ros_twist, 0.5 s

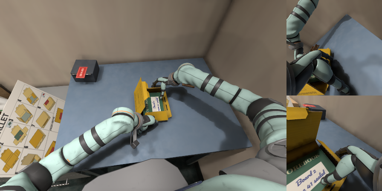R 493 -231 808, -24 40 -89, 97 16 -19, 70, tips 13 -2 105, 18 81 105, 4 81 105. L 322 -129 800, 1 -5 -100, -25 97 -5, 61, tips 13 11 103, 13 -89 104, 5 -37 62. Base. Head -17 50. Camera 114 -24 1389, 54 -19 -82, -29 -96 3

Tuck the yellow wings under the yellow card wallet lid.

right_twist: {linear: {x: -0.034, y: 0.006, z: 0.011}, angular: {x: 0.00, y: 0.00, z: 0.00}}
right_gripper: {position: 0.071}
right_thumb: {thumb_x: 0.000, thumb_y: 0.000, thumb_z: 0.000}
right_index: {index_x: 0.000, index_y: -0.002, index_z: 0.003}
right_middle: {middle_x: 0.000, middle_y: 0.000, middle_z: 0.000}
left_twist: {linear: {x: 0.035, y: -0.006, z: 0.013}, angular: {x: 0.00, y: 0.00, z: 0.01}}
left_gripper: {position: 0.061}
left_thumb: {thumb_x: 0.000, thumb_y: 0.000, thumb_z: 0.000}
left_index: {index_x: 0.000, index_y: 0.000, index_z: 0.000}
left_middle: {middle_x: 0.000, middle_y: 0.000, middle_z: 0.000}
cmd_vel: {linear: {x: 0.000, y: 0.000}, angular: {z: 0.000}}
head: {pan: 0.00, tilt: 0.00}
